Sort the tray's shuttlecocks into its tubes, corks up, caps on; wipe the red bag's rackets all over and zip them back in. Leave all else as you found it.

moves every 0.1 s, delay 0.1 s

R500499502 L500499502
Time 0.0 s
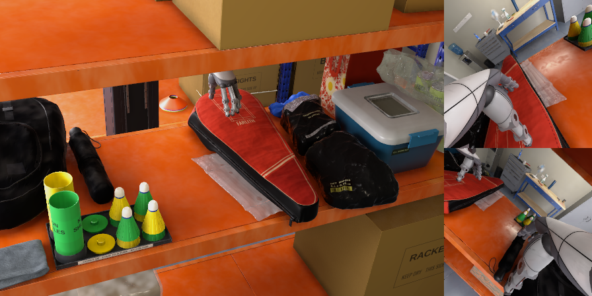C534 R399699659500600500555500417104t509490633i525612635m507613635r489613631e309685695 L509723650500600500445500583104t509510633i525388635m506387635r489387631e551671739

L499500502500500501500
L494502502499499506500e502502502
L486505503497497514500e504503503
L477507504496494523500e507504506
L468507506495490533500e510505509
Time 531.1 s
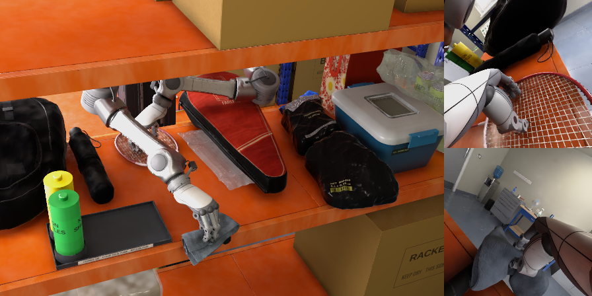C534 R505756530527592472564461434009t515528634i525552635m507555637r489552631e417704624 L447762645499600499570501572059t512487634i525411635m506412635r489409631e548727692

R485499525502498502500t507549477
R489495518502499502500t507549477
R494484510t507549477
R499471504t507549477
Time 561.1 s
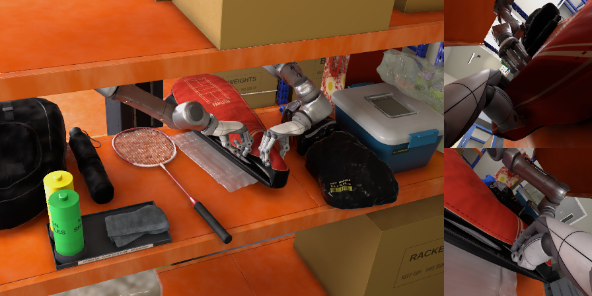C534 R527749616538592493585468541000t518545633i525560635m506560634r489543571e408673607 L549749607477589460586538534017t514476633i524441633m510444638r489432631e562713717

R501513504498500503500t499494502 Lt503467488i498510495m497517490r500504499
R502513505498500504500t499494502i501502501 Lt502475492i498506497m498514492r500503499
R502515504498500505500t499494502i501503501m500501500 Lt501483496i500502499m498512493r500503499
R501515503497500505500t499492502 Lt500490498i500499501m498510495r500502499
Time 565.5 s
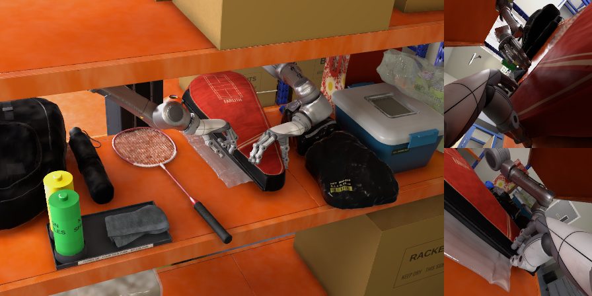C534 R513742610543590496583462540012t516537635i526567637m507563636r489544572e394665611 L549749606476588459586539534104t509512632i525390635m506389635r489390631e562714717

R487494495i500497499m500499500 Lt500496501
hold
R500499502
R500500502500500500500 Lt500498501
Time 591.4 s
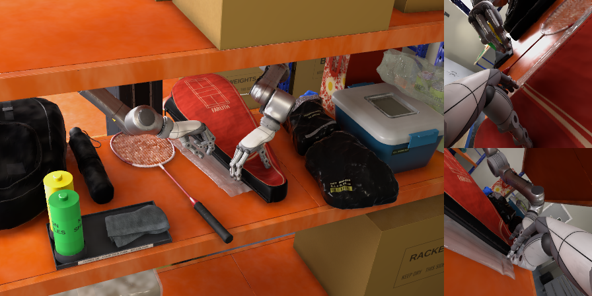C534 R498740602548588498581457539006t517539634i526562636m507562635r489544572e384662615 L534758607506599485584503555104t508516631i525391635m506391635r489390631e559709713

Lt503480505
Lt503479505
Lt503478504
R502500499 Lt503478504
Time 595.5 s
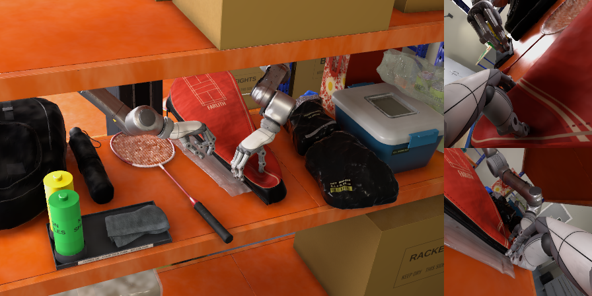C534 R498740602548588498581457539006t517539634i526562636m507562635r489544572e384662615 L534760607504599484583506555070t511495634i525407635m506410635r489405631e560710714

Lt501489500
Lt501490500
Lt501490501
L502507503t501491501m500502500r499500500
L501504503t500495501i500501501m500498500r500498500
L501501502t500500501i500496500m500493500r500496500
L501498502t500502500i500495500m500492500r500496500
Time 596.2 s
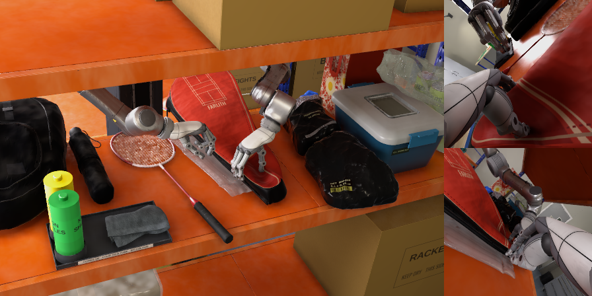C534 R498740602548588498581457539006t517539634i526562636m507562635r489544572e384662615 L534759607503599484583506555073t511496634i525405635m506408635r489404632e560710714

L501497502m500493500
L500497502i500499501m500497500
L500497501t500498500
L500496501i499501501
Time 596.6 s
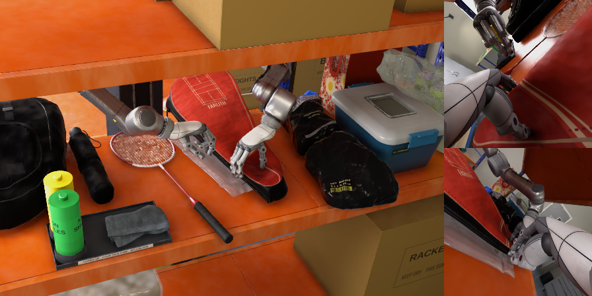C534 R498740602548588498581457539006t517539634i526562636m507562635r489544572e384662615 L534756607503599484583506555083t511499633i525399635m506401635r489401632e560709714

L500494502i499503500
L500491502t500497501
L500488501i500505500
L499485501t501492501i500503501r500503500
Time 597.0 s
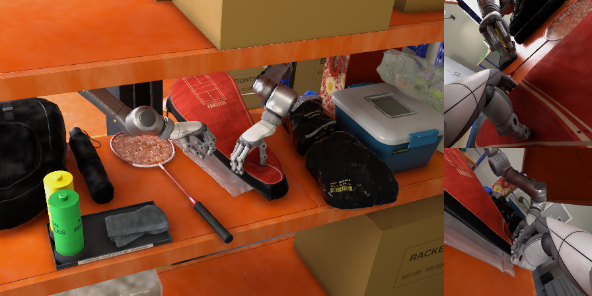C534 R498740602548588498581457539006t517539634i526562636m507562635r489544572e384662615 L534752607502599484583507555085t510501633i525399635m506400635r489400632e561707714

L500484500t501486501i500505501m500503500r500504500
L502483498t501480500i500508501m500505500
L505483494t501478500i499510501m500505500
L508483489t501482500r500503500
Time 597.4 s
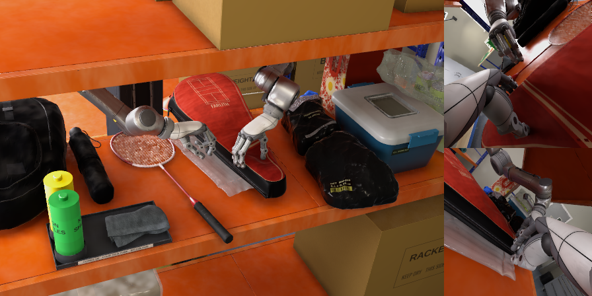C534 R499740602548588498581457539006t517539634i526562636m507562635r489544572e384662615 L534745606502599484583508555073t512492634i525403636m506403635r489403631e561704713

L510484487t499509500i500497499m500499500r500498500
L511485488t497520499i501492499m500496500r500496500
L508489492t497518499i501493499
Lt499506500
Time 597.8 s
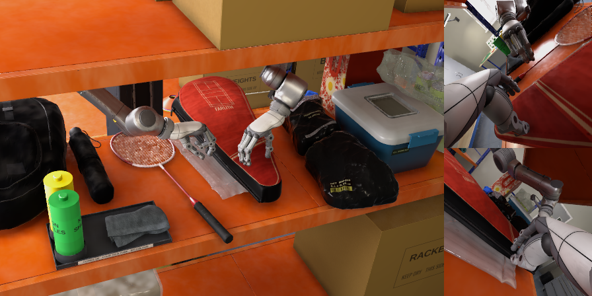C534 R498740602548588498581457539006t517539634i526562636m507562635r489544572e384662615 L538739600501599484583509555077t511496634i525402636m506402635r489402632e555698707

hold
Lt500498500
hold
L497499501500500497500t500499500i500504500m500504500r500503500
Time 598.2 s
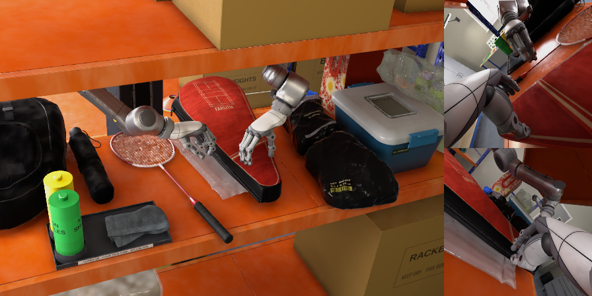C534 R499740602548588498581457539006t517539634i526562636m507562635r489544572e384662615 L539739599501599484583509555080t511498634i525401635m506401635r489401631e554696706

L494498498502502492500t501496500i500505500m500505500r500505500
L491497495503503487500t501495500
L488497494504504484500
L488497494504504483500t500497500i500503500m500502500
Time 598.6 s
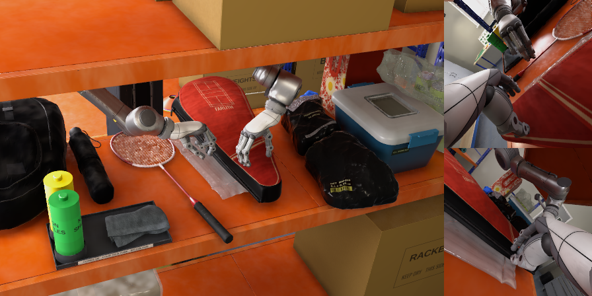C534 R498740602548588498581457539006t517539634i526562636m507562635r489544572e384662615 L537738597513598486585496553071t511493634i525406635m506406635r489405631e550693703

L489497494504504483500t500491500i500506500m500503500
L490498495504503484500t500499500i500499500m501500500
L490501496504503484500i500498500m500499500e465487482
L491504497503503488500e470490486
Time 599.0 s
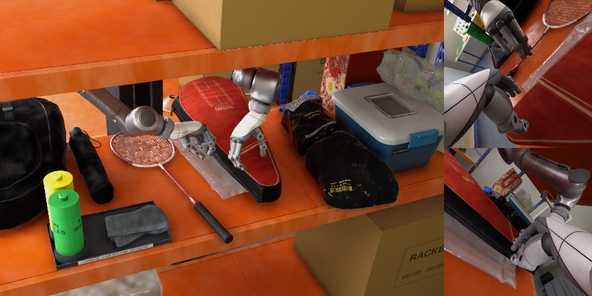C534 R498740602548588498581457539006t517539634i526562636m507562635r489544572e384662615 L533738594536593490584473547065t512489634i525408635m507408635r489406631e538687696

L495508499501502493500m500499500e481497492
L499512502t500501500e490503496
L500514503e493502497
L499514503e493502497
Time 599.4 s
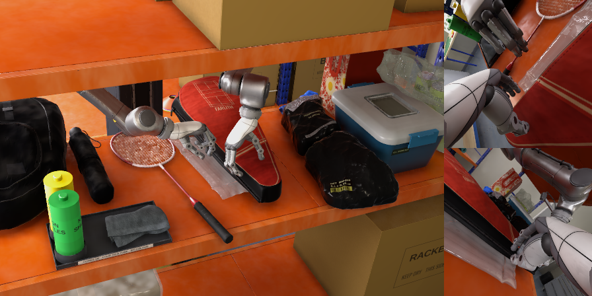C534 R498740602548588498581457539006t517539634i526562636m507562635r489544572e384662615 L532742593544589491582464545068t512491634i525407635m507406635r489406631e531685694

L498513503e492504497
L499509504e493505496
hold
L500500504
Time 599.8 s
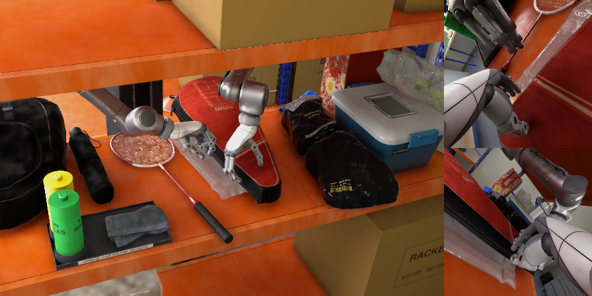C534 R498740602548588498581457539006t517539634i526562636m507562635r489544572e384662615 L532747593544589491582464544069t512492634i525407635m507406635r489406631e531686693

hold
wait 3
L500499504
hold
hold
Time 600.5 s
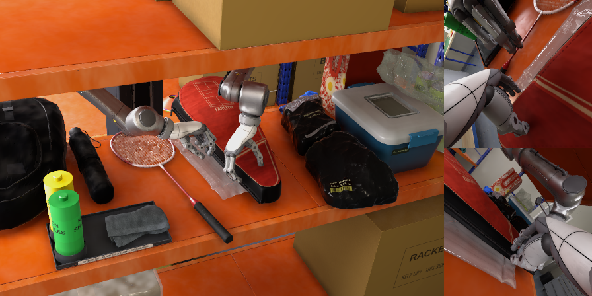C534 R498740602548588498581457539006t517539634i526562636m507562635r489544572e384662615 L532747593544589491582464544069t512492634i525407635m507406635r489406631e531686693

hold
L501501505t501496500i500504500m500504500r500503500
L503503506499500501500t501493500i500507500m500507500r500507500
L505503507498500502500t502490500i500510500m500510500r500510500
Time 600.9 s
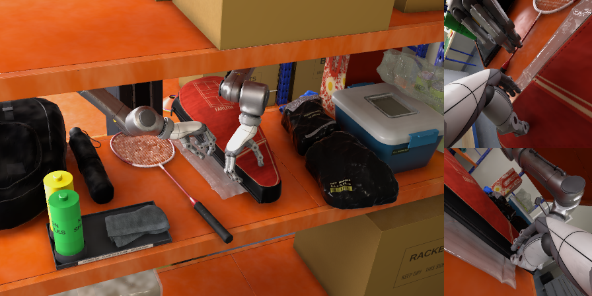C534 R498740602548588498581457539006t517539634i526562636m507562635r489544572e384662615 L532748593544589491582464544065t512490634i525409635m507408635r489407631e532686694

L506502507498500503500t502489500i500511500m500510500r500511500
L505502506498500504500t502489500i500512500m500511500r500511500
L504501506t502490500i500505500m500505500r500505500
L503502505499500502500t501496500i500506500m500505500r500504500
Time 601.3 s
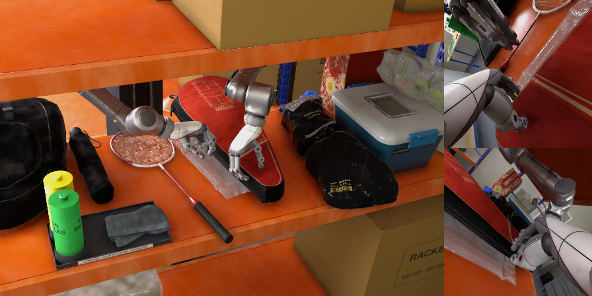C534 R499740602548588498581457539006t517539634i526562636m507562635r489544572e384662615 L534749595540591488584469545046t513482634i525419636m507421636r489421632e538687696

L504501505499500502500t500493499i499507499m500503499r500504500
L504501505498500503500t502476494i498517496m500509497r500506500
L504500505498500503500t504459486i498526492m500513496r500506500
L503500504t504460485i498525492m500513496r500505500
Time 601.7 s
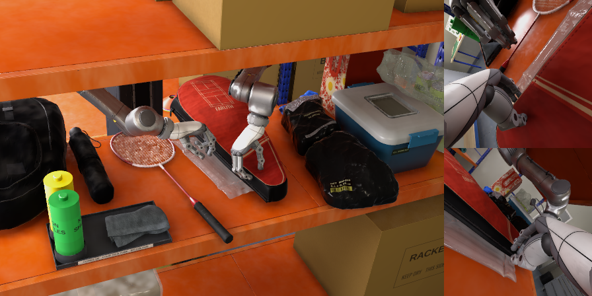C534 R498740602548588498581457539006t517539634i526562636m507562635r489544572e384662615 L536750596537592487584472546028t515471633i524426635m507427634r489426632e542688698

L501500503499500502500t501477492i499518495m500508499r500505500
L500500503t500488497i499514497r500505500
Lt499494498i499510498m499504500r500506500
Lt499497500i499508499m500504501r500506500
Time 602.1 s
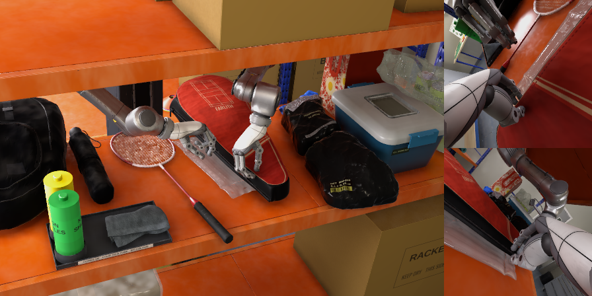C534 R498740602548588498581457539006t517539634i526562636m507562635r489544572e384662615 L536750596536592486585474546012t517461631i525432635m507433634r489433632e544689699

Lt499499501i499507499r500505500
Lt499500501i500506499m500502500
Lt499500500i500505499m500501500r500503500
hold
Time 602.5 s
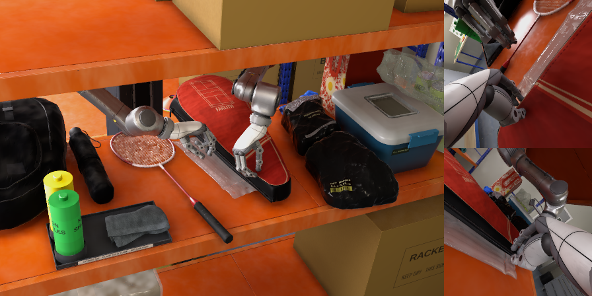C534 R498740602548588498581457539006t517539634i526562636m507562635r489544572e384662615 L536750596536592486585474546014t516465633i525434635m506436634r489439632e544689699

Lt499500500i500503500
Lt498509502i500492502m500489502r500489502
Lt495527503i501472503m500470503r500472503
Lt494537501i500460500m500458501r500459501
Lt495535498i500467498m500468499r500468499
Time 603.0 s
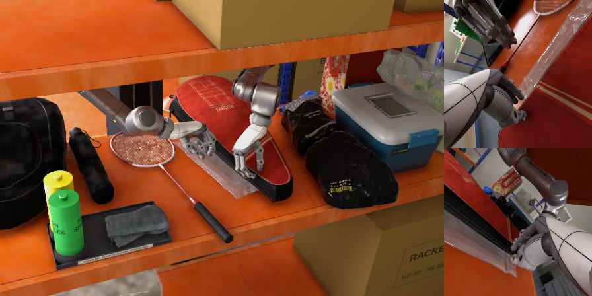C534 R498740602548588498581457539006t517539634i526562636m507562635r489544572e384662615 L536750596536592486585474546035t514475635i525424638m507424637r489428634e544689699

Lt496525495i499483497m500482497
L499498502t498515495r500489497
L499490502t499508497r500493498
L500481503t500503499
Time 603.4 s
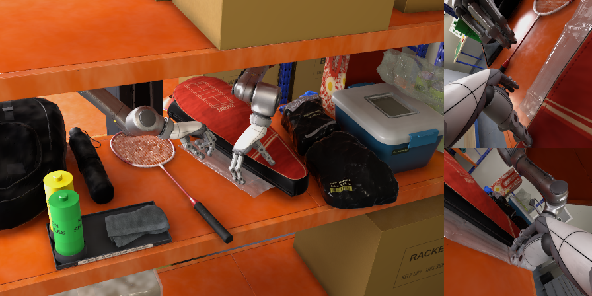C534 R498740602548588498581457539006t517539634i526562636m507562635r489544572e384662615 L536750596536592486585474546104t508513632i525391636m507391635r489395633e544689699

L500475503t500498501
L500474504499499500500t501493502
L502477507499495502500t501492503
L506482510499490503500t501494502e513489509
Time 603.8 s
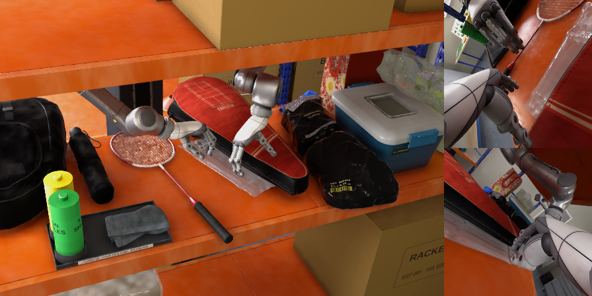C534 R498740602548588498581457539006t517539634i526562636m507562635r489544572e384662615 L536741596536592486585474547104t508513632i525391635m507390635r489390631e545684700

L508489512499486504500e516491511
L509495514498484505500e521496516
L509499516498483506500e522500516
L509499516498482506500e521500518
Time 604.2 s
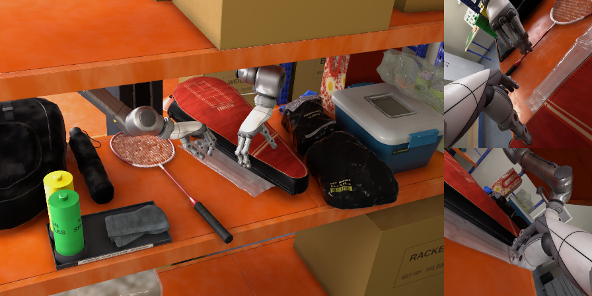C534 R498740602548588498581457539006t517539634i526562636m507562635r489544572e384662615 L539736600533594491576480562100t509507634i525391635m507390635r489390631e554680705

L509501516498483506500e519501517
L509500515498483506500e517500517
L510500515498483506500
L510499515498483506500
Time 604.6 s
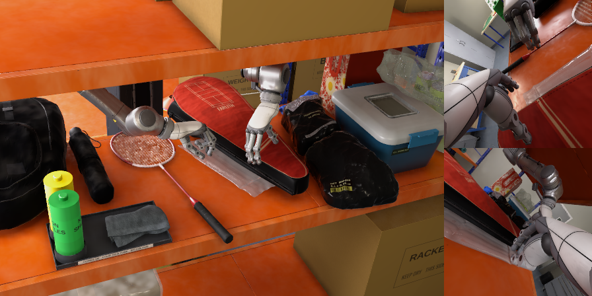C534 R498740602548588498581457539006t517539634i526562636m507562635r489544572e384662615 L543737606526596496559487580100t509507634i525391635m507390635r489390631e564679713

L510500516499483506500
L509500516499483506500
L509500515498483506500
L510500515498483506500
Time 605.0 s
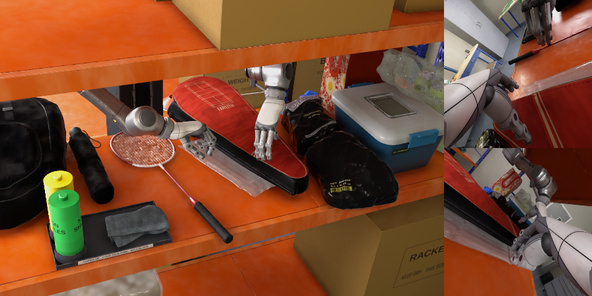C534 R498740602548588498581457539006t517539634i526562636m507562635r489544572e384662615 L548737612518598500538493592100t509507634i525391635m507390635r489390631e571679721

L510500516498482505500e510500513
L510500516499482505500
L509500516499483506500
L510500516498483506500
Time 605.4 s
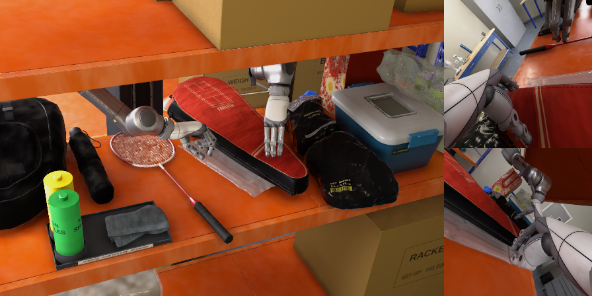C534 R499740602548588498581457539006t517539634i526562636m507562635r489544572e384662615 L552737618510599501513498599100t509507634i525391635m507390635r489390631e576679727

L510500515498483506500
L510500515498483505500
L509501516499483505500
L509500516499483505500
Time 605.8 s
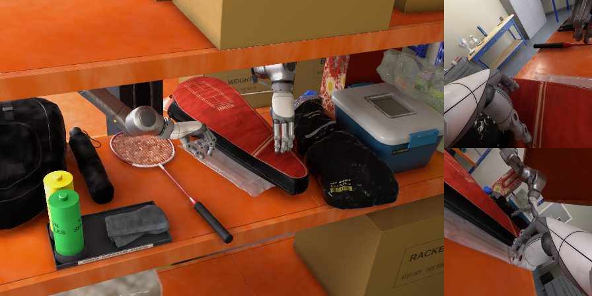C534 R499740602548588498581457539006t517539634i526562636m507562635r489544572e384662615 L556738623501600500488500599100t509507634i525391635m507390635r489390631e581682734

L508500514499485505500
L507500511499488504500
L504500507499493502500
hold
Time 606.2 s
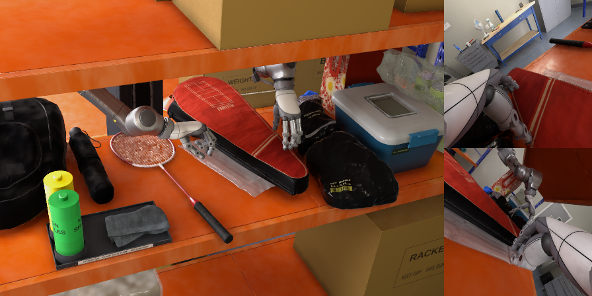C534 R498740602548588498581457539006t517539634i526562636m507562635r489544572e384662615 L559738629494600498466500594100t509507634i525391635m507390635r489390631e583684739

hold
hold
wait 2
L500499500
hold
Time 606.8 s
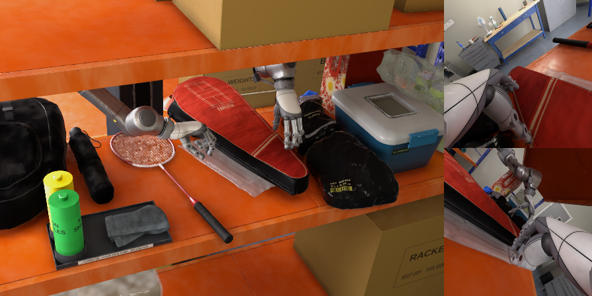C534 R498740602548588498581457539006t517539634i526562636m507562635r489544572e384662615 L560738629494600497464500593100t509507634i525391635m507390635r489390631e584684739

hold
hold
L499506501
L498514500e499508495
L498520500e498511494
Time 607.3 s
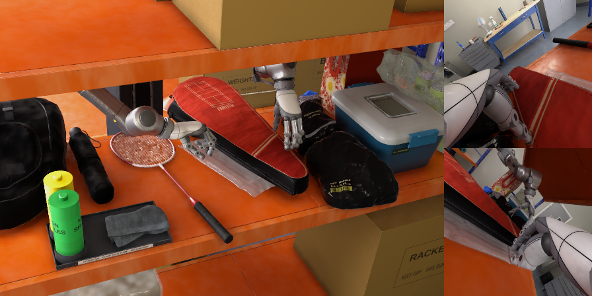C534 R498740602548588498581457539006t517539634i526562636m507562635r489544572e384662615 L560739628494600497464500593100t509507634i525391635m507390635r489390631e583685739

L497519499
L493516499
L490514497m500500501
L486510495
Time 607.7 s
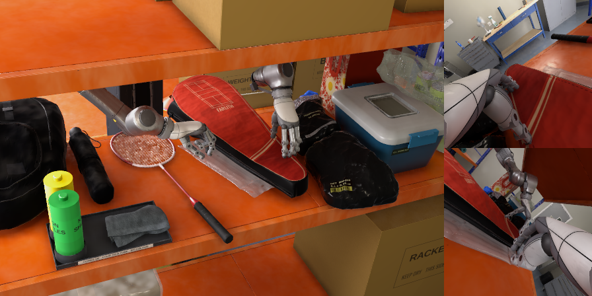C534 R498740602548588498581457539006t517539634i526562636m507562635r489544572e384662615 L558746627494600497464501593100t509507634i525391635m507390634r489390631e583689737

L482507494m500501501
L480505494t500500499
L480503495
L485496497m500502501
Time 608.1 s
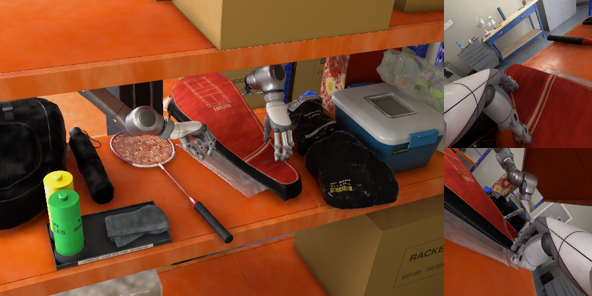C534 R498740602548588498581457539006t517539634i526562636m507562635r489544572e384662615 L552748625495600497464501593101t509507634i525391635m506390635r489389631e580691733

L491489499
L496483500r500502501e498487496
L500480503m501503501e501485499
L507483508t500499501e505488507
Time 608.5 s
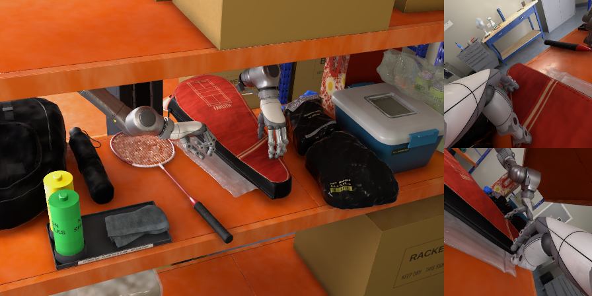C534 R499740602548588498581457539006t517539634i526562636m507562635r489544572e384662615 L547744623495600497464501593100t509507633i525391635m506390636r489390631e579688731

L515490512t500500501m500500499r500499500
L520496514m500499499
L521499515
L518499514m500499500
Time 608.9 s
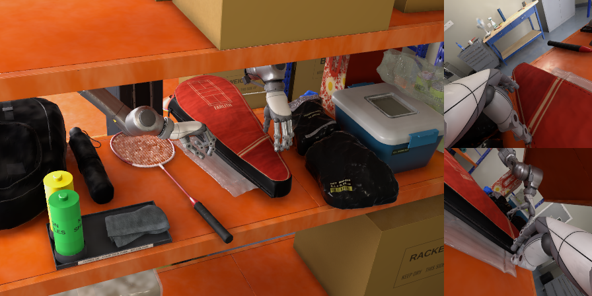C534 R498740602548588498581457539006t517539634i526562636m507562635r489544572e384662615 L553739627494600497464500593100t509507634i525391635m507392635r489390632e582685736

L516499512
L509500508
L503500504
L500499501
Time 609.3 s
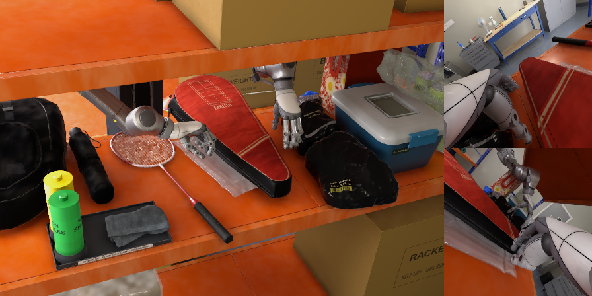C534 R498740602548588498581457539006t517539634i526562636m507562635r489544572e384662615 L559739631494600497464500593100t509507634i525391635m507391635r489390632e585685741

hold
hold
hold
Rt500499500i500502500m500501500
Rt498488502i501515503m500508502r500499505
